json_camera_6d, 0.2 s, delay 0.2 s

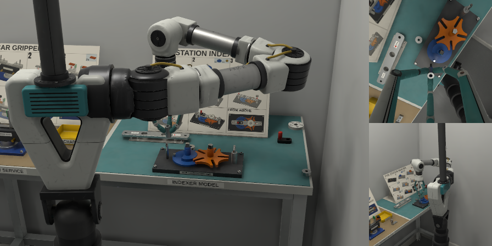R -49 16 1477, 3 90 43, -15 43 -89, 12, tips 0 -11 199, 10 7 199, -12 7 199. Base. Camera 766, -2 -90 -43
{"arm": {"position": [-0.049, 0.016, 1.477], "rotation": [0.988, 0.043, -0.148, -0.152, 0.431, -0.889], "gripper": 0.012, "thumb": [0.000, -0.011, 0.199], "index": [0.010, 0.007, 0.199], "middle": [-0.012, 0.007, 0.199]}, "base": [0.000, 0.000, 0.000]}

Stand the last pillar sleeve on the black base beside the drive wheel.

{"arm": {"position": [-0.055, 0.025, 1.477], "rotation": [0.987, 0.054, -0.151, -0.160, 0.429, -0.889], "gripper": 0.000, "thumb": [0.000, -0.001, 0.196], "index": [-0.003, 0.000, 0.194], "middle": [0.004, -0.001, 0.193]}, "base": [0.000, 0.000, 0.000]}
